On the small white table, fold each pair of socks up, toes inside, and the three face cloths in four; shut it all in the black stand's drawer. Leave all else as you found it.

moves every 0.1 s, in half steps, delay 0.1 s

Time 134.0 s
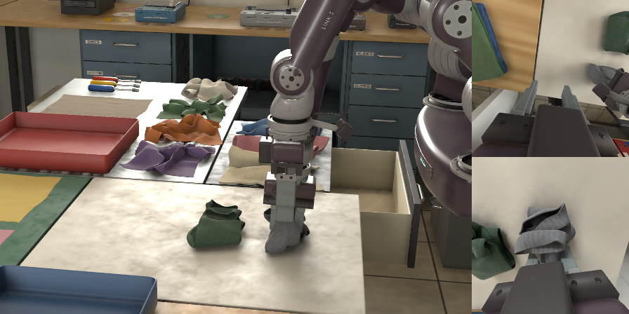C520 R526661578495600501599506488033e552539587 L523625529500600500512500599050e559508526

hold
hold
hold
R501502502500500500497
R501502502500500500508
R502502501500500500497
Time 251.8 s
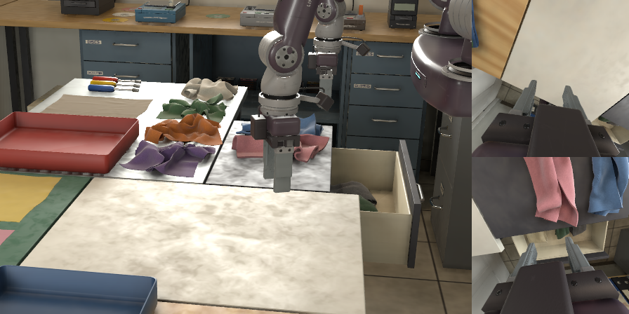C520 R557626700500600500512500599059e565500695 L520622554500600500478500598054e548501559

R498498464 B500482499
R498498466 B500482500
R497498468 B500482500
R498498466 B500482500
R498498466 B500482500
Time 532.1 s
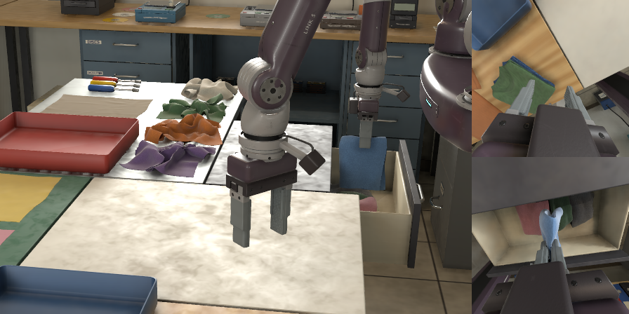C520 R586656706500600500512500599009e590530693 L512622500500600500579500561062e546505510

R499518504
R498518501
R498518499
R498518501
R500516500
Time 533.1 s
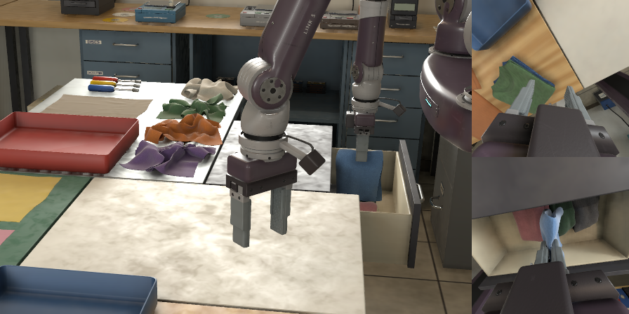C520 R584665705500600500512500599009e588539695 L511622500500600500579500561062e546505510

R498508479
R497510480
R499510481
R499510481
R499508481
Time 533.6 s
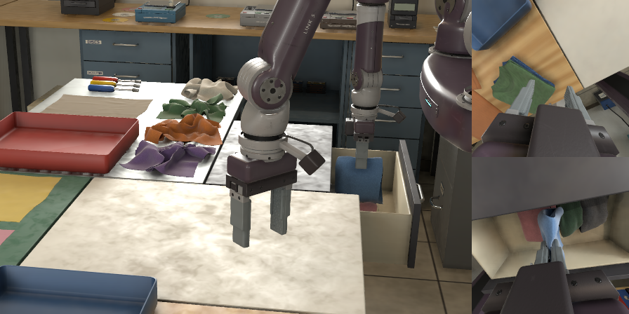C520 R584668700500600500513500599009e586542694 L511622500500600500579500561062e546505510

R497510480
R498510479
R499510477
R500510479
R500506485
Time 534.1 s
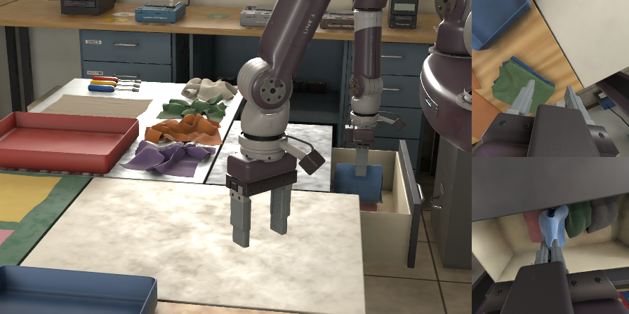C520 R583672695500600500512500599009e583545693 L511622500500600500579500561062e546505510

hold
R502498499
hold
hold
hold
R501504490
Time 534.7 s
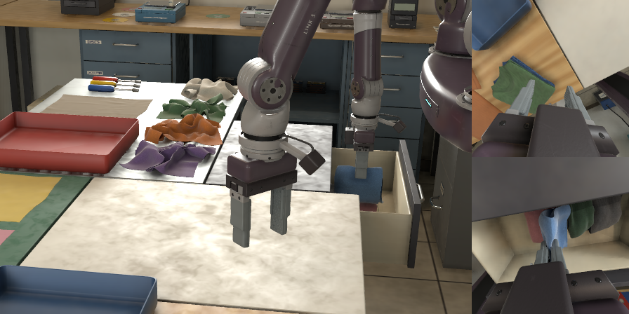C520 R583672694500600500513500599009e583546693 L511622500500600500579500561062e546505510

R499512481
R499516477
R498514479
R497514480
R499516481
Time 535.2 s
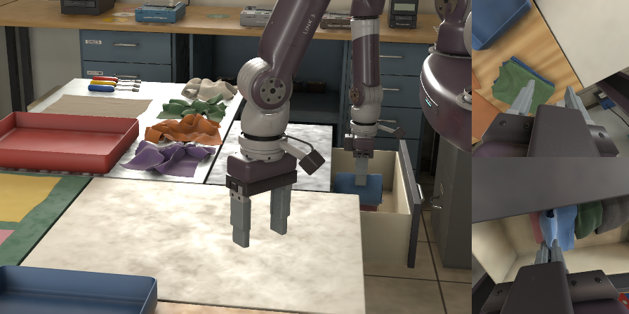C520 R582676690500600500512500599009e581549692 L511622500500600500579500561062e546505510

R499516481
R499514483
R499516481
R499516481
R499516483
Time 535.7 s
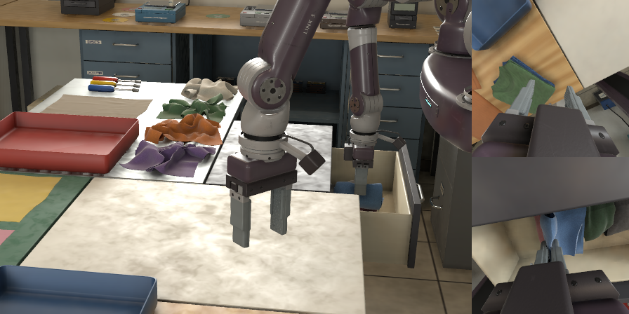C520 R581681685500600500512500599009e578554690 L511622500500600500579500561062e546505510

R500516485
R500516485
R498516485
R498516485
R500514487
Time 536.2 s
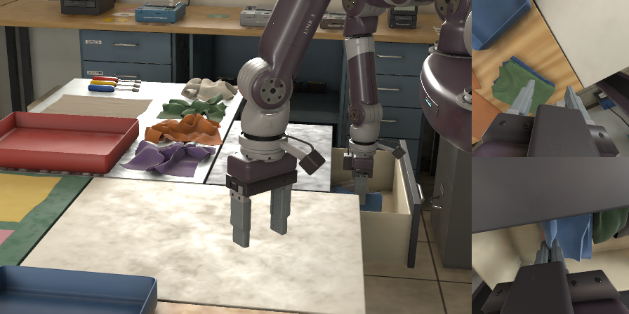C520 R581685681500600500512500599009e576559688 L511622500500600500579500561062e546505510

R500508492
hold
hold
R502498499
R502498499500500500510
R502498494500500500503
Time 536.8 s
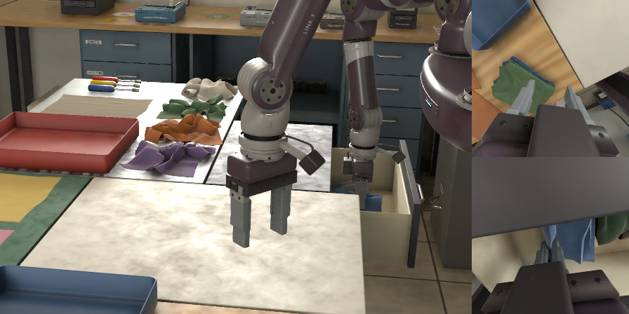C520 R580687680500600500513500599013e576561687 L511622500500600500579500561062e546505510

R500498492500500500506
R499500489
R499500489500500500511
R500498487
R500496485500500500510
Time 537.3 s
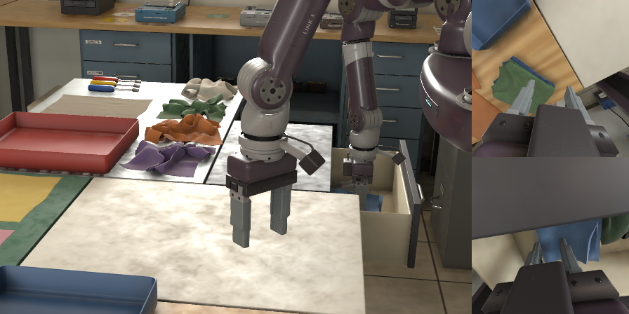C520 R580687678500600500513500599037e574561686 L511622500500600500579500561062e546505510

R501498484
R501498484500500500511
R500498485
R500496485
R500494485
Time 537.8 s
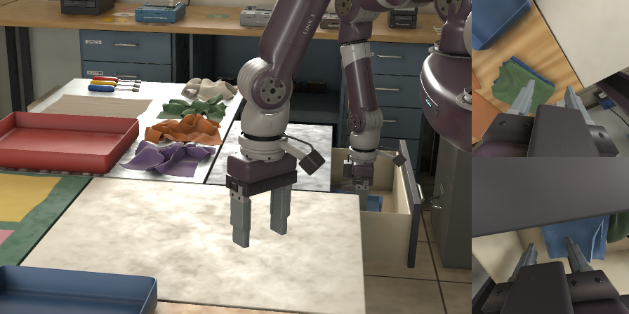C520 R580687674500600500513500599058e572562685 L511622500500600500579500561062e546505510

R500492487
R500490492
R502486494
R503480497
R504478499
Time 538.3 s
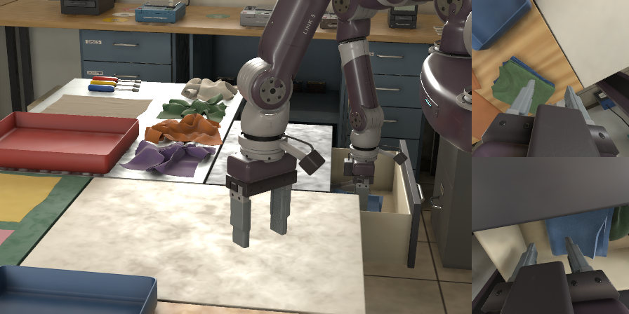C520 R579685672500600500513500599058e570560684 L511622500500600500579500561062e546505510

R504472501
R504468501
R503462503
R505458504
R504454507
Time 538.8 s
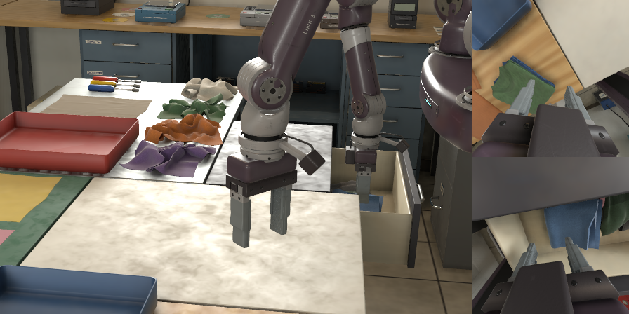C520 R580676672500600500512500599058e571553685 L511622500500600500579500561062e546505510

R505454510
R505470506
R502488501
hold
hold
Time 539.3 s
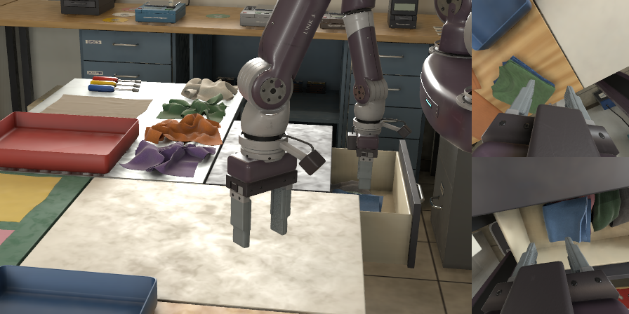C520 R581669674500600500512500599058e573544686 L512622500500600500579500561062e546505510

hold
hold
R504480501499502502500
R505462504501504504500
R507456506502506507500
R511458505500510508500
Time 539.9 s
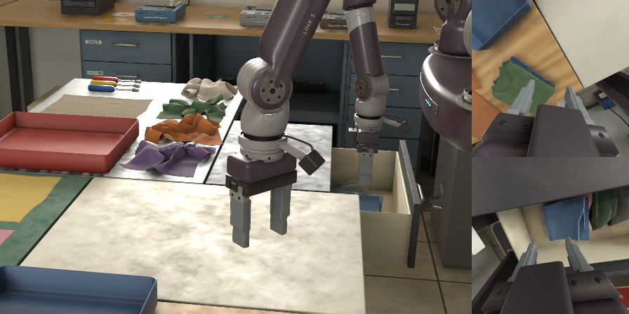C520 R581665674499600500514500599058e574540686 L511622500500600500579500561062e546505510

R512460508499512510500
R514466510499512510500
R517470511499514510500
R523472515500518513500
R530472519500522515500
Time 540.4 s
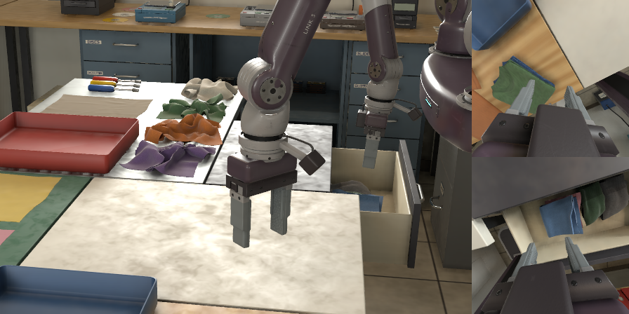C520 R584656676490600501524502597058e584531689 L511622500500600500579500561062e546505510

R536474521497524516500
R539476524497528518500
R541480525497528518500
R529488515497518512500
hold
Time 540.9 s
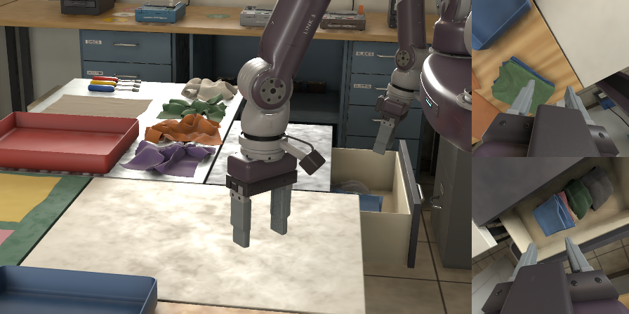C520 R593649682476597503545508589058e605526694 L512622500500600500579500561062e546505510

R500500500500502500500
hold
R501498498
R506498500499502502495
R526498505498512508500
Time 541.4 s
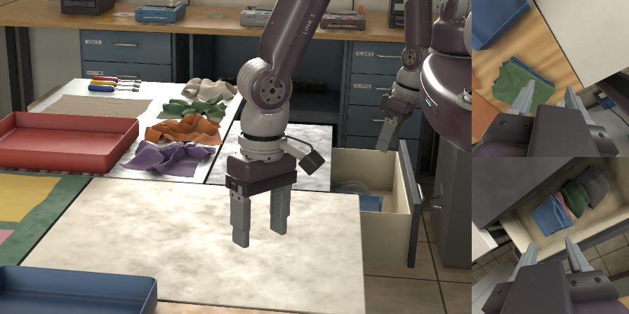C520 R594649683474597503547510587058e608526695 L511622500500600500579500561062e546505510

R544498513494522515496
R554498516492528519500
R553498518492530519495
R551498517491530518500
R548498514489528516496
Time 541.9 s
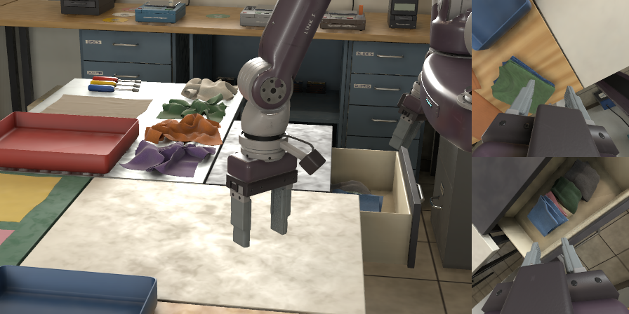C520 R605649686463593504561521576044e628527695 L512622500500600500579500561062e546505510

R546500514489528516500
R544500513489528516495
R540500512489526517500
R540500512489526517500
R539502509487526517500
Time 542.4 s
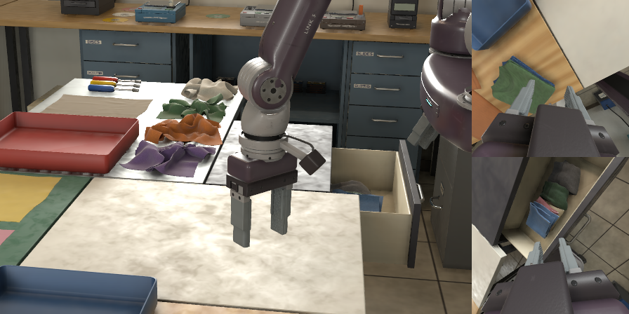C520 R617649690451587506573538556035e647530691 L512622500500600500579500561062e546505510

R537506509485526516497
R537512509483526516500
R537518509482526518500
R535524508482526518500
R533528508482524518500
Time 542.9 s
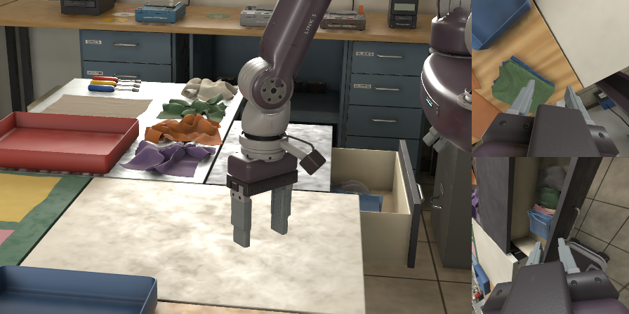C520 R627652693439579507576556532032e660537686 L512622500500600500579500561062e546505510

R529530507483524516500
R525532507483522516496
R517534505486518513500
R512536503488514511500
R503538503490512507500
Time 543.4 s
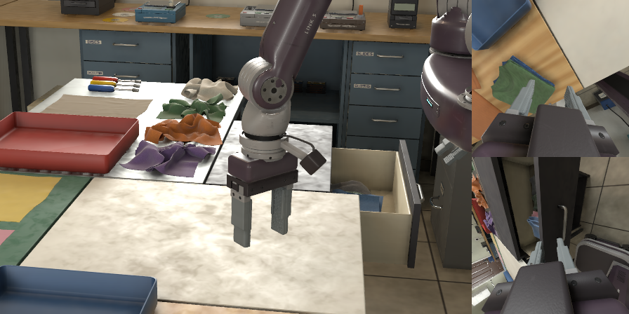C520 R634660695429570508570571507028e667552681 L512622500500600500579500561062e546505510

R497542503492510506500
R493546504492510506500
R491550503494508507500
R485556502494506505500
R481556501498504501500
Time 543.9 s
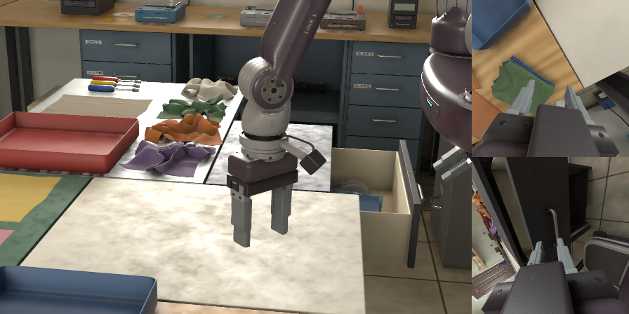C520 R633672696424565509565576495028e667567679 L512622500500600500579500561062e546505510

R487536500
R496512501500502500500
hold
hold
hold
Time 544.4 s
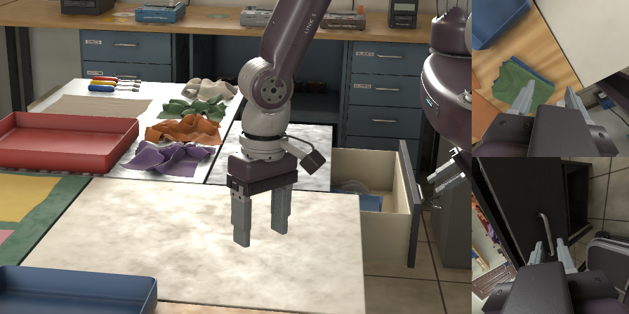C520 R631680696424564509563577492028e664576678 L512622500500600500579500561062e546505510

hold
R498498499
hold
R498500499
hold
hold
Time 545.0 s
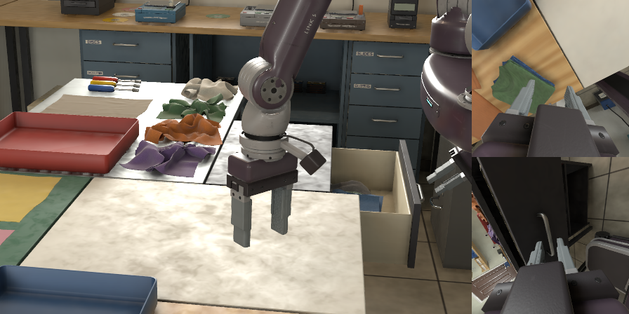C520 R631680696424564509564577492028e664576678 L512622500500600500579500561062e546505510

R500498500
R494504500
R480514503
R472520502
R473520500
R477518501
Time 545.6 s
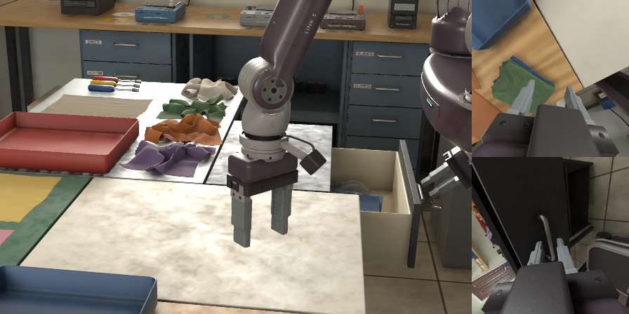C520 R627683697424564509564577492028e661579679 L512622500500600500579500561062e546505510

R479516502
R483512501
R485510500
R490506499
R494504500
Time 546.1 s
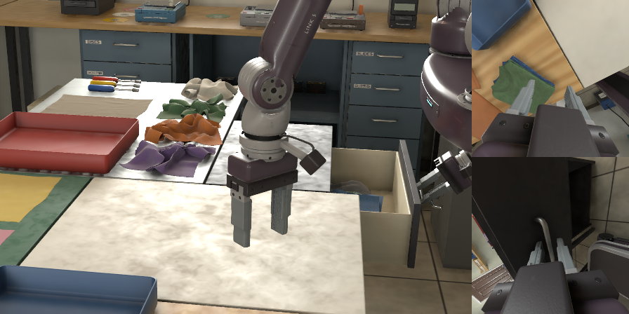C520 R622687697424564509564577492028e657583680 L512622500500600500579500561062e546505510

R496502501
hold
hold
R498500499500500500472
hold
hold
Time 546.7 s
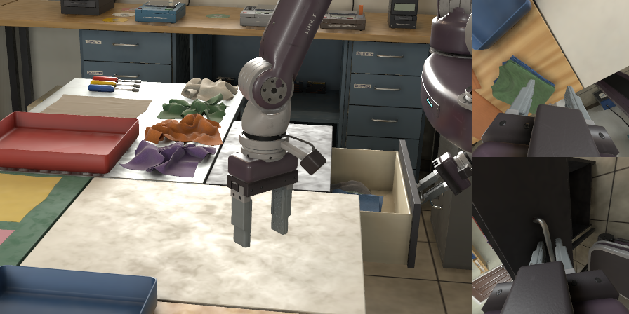C520 R621687698423564509563577492009e657583680 L512622500500600500579500561062e546505510

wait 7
R496500499
R494500500
R487500500
R485500502
R483500501
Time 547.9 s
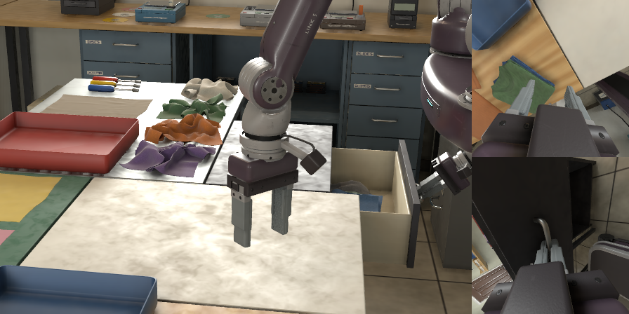C520 R620687698424564509564577492009e656583680 L512622500500600500579500561062e546505510

R483500501
R479500502
R477500501
R472500502
R470500504
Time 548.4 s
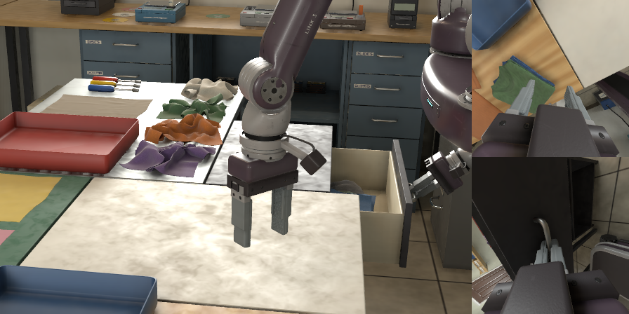C520 R616687698424564510564577492009e653583682 L512622500500600500579500561062e546505510

R465500504498500499500
R463500504
R459500505
R457500504
R457500504
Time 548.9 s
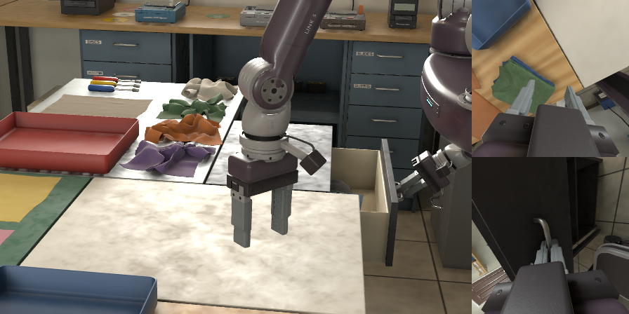C520 R607687700424564510564576492009e647582686 L512622500500600500579500561062e546505510

R457500506
R455500505
R455500505
R453500505
R455500505
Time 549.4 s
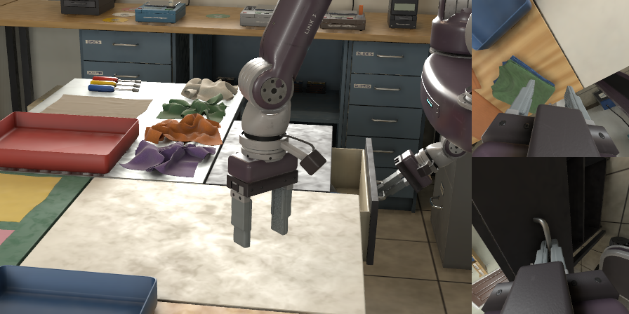C520 R596687701424564510564576492009e638582690 L512622500500600500579500561062e546505510

R457500506
R457500506
R459500505
R461500505
R465500504
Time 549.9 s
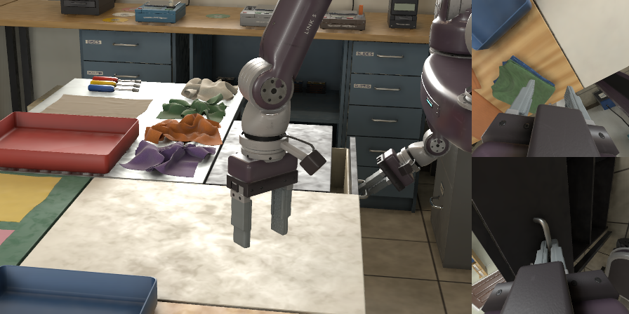C520 R585687703424564510564576492009e628582692 L512622500500600500579500561062e546505510

R467500505
R472500504
R474500503
R478500504
R480500503
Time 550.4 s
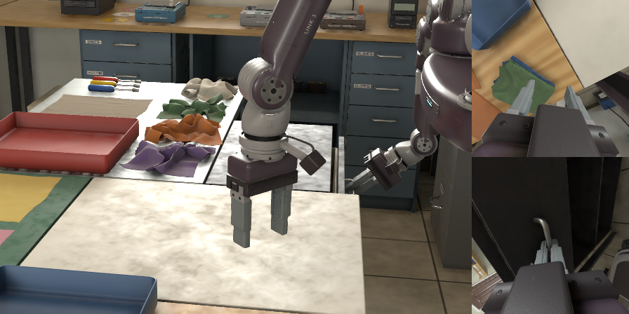C520 R577687704424564510564577492009e621582693 L512622500500600500579500561062e546505510

R482500503
R482500503
R484500504
R485500502
R487500502
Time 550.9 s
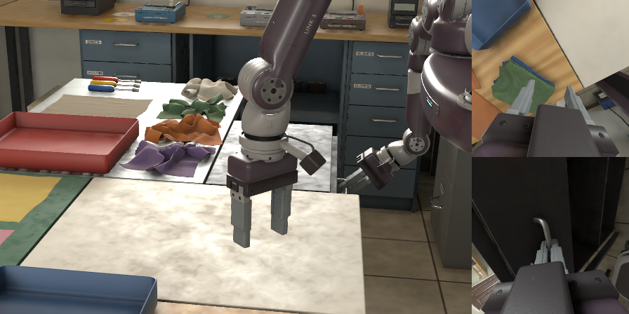C520 R573687704424564510564577492009e617582693 L512622500500600500579500561062e546505510

R487500502
R489500503
R491500502
hold
hold
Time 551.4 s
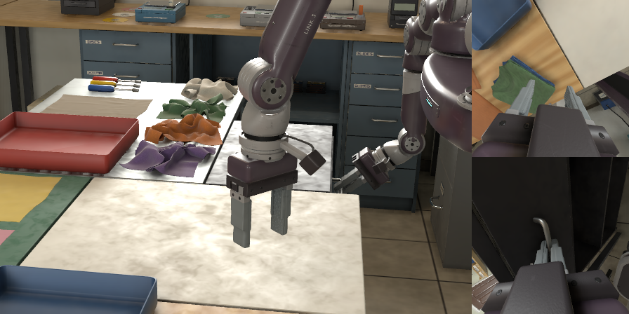C520 R570687705424564510564577492009e614582693 L512622500500600500579500561062e546505510

hold
R498500501
R496500501
R493500502
hold
R494500500
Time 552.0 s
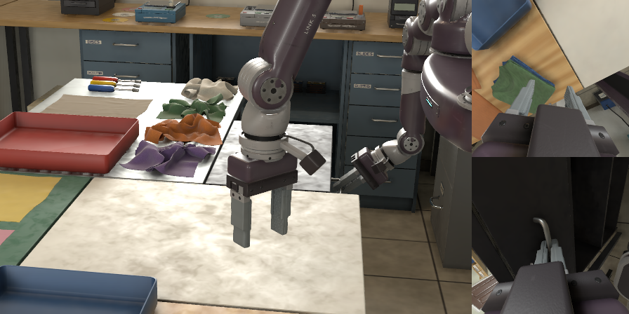C520 R569687705424564510564577492009e613582693 L512622500500600500579500561062e546505510

hold
R496500501
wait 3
R496500501
hold
R493500502
hold
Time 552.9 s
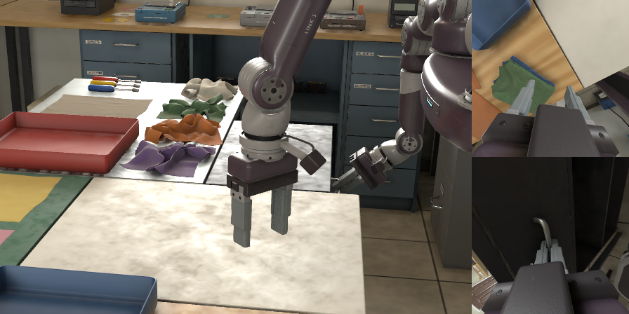C520 R568687705424564510564577492009e613582693 L512622500500600500579500561062e546505510

hold
R498500501
R500500500500500500517
hold
hold
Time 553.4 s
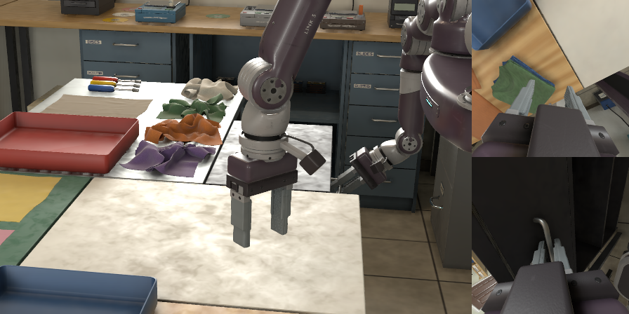C520 R568687705424565509564576492025e613582693 L512622500500600500579500561062e546505510

hold
hold
hold
L501500498500500500503
R502494499
R509490498 L502498501500498500500
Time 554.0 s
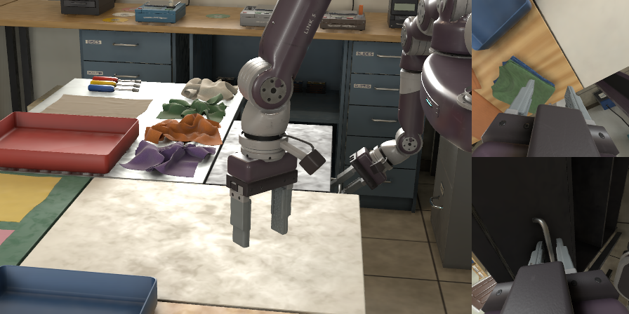C520 R568687705424565509564576492025e613582693 L512622500500600500579500561065e546505510

R515484498 L504498501
R521480498500500500503 L508498502500498500505
R528476496 L509496505
R530474496 L511496505500498500500
R528474496 L510496507
